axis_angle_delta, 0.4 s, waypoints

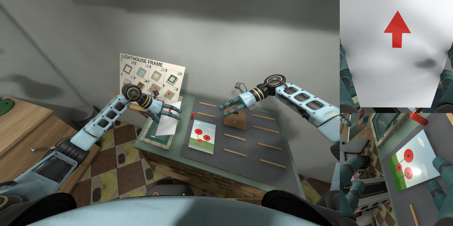R 465 -272 158, -16 79 -59, 49 -46 -75, 91, tips 19 -53 131, 19 54 131, -19 53 132, -19 -55 131. L 455 3 124, -4 -66 -75, -25 -72 65, 112, tips 19 72 127, 19 -71 128, -19 -71 128, -19 71 127. Base. Camera 128 -2 602, 60 -1 -80, -1 -100 0

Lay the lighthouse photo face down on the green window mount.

right position: 5.2 -10.6 -2.6; rotation: -0.73 -0.42 0.53 45.0; gripper: 5.7; thumb: 0.0 1.9 0.0; index: 0.0 -1.8 0.0; middle: 0.0 -1.7 0.0; ring: 0.0 1.9 0.0
left position: 0.3 2.8 -3.5; rotation: 0.94 -0.33 -0.02 33.0; thumb: 0.0 -0.3 0.1; index: 0.0 0.5 0.3; middle: 0.0 0.7 0.3; ring: 0.0 -0.8 0.4
base: 0.0 0.0 0.0
